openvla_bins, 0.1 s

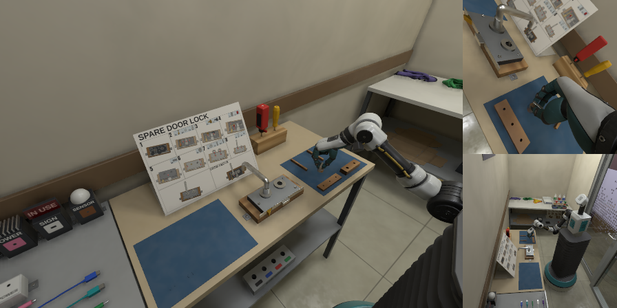R 358 42 892, 2 79 61, -90 -25 35, 3, tips 15 37 124, 24 56 125, 6 54 126, -10 42 57, -22 41 52. Base. Camera 1452, -3 -79 -61

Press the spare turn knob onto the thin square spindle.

117 127 121 127 114 117 0 128 128 128 128 128 128 128 128 128 128 128 128 128 129 127 128 128 128
